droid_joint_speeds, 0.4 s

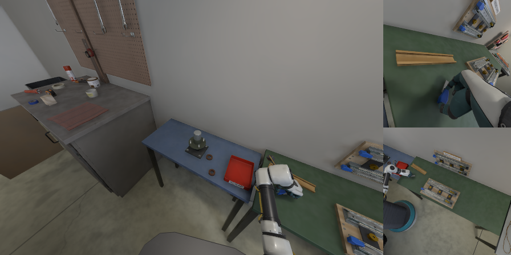R joints 14 7 85 -28 -89 73, 458 -382 25, 0 0 -100, 24 -97 0, 19, tips 15 22 124, 15 69 125, 7 43 72, -10 40 65, -22 39 58. Torso joints 445. Base. Camera 75 14 698, 75 16 -64, 20 -98 0

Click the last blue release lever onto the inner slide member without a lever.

[0.00, 0.00, 0.04, 0.00, -0.03, -0.02, 0.96, 0.006, 0.030, -0.019, 0.007, -0.026, -0.020, 0.000, 0.000, -0.006, 0.000, 0.000, -0.006, 0.000, 0.002, -0.006, 0.000, 0.000, 0.000, 0.000]
